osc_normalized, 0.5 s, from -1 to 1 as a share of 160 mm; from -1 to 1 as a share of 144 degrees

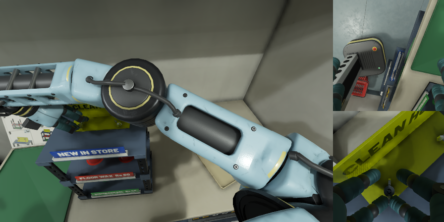R 545 23 1216, 19 -48 -86, -93 -37 0, 18, tips 19 -17 131, 19 17 131, -19 7 128, -19 -7 128. L 332 402 1121, -1 -9 -100, 99 -17 0, 112, tips 19 66 131, 19 -66 131, -19 -66 131, -19 66 131. Base. Head -32 44. Camera 123 -41 1576, 61 -38 -70, -53 -85 0

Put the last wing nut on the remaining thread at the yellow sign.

[-0.001, 0.002, 0.000, 0.000, 0.000, 0.000, 0.51, 0.004, -0.038, 0.000, 0.000, 0.033, 0.000, 0.000, 0.103, 0.038, 0.000, -0.106, 0.037, 0.000, 0.000, 0.000, 0.000, 0.000, 0.000, -1.00, 0.000, 0.000, 0.000, 0.000, 0.000, 0.000, 0.000, 0.000, 0.000, 0.000, 0.000, 0.000, 0.000, 0.000, 0.000, 0.000, 0.000]
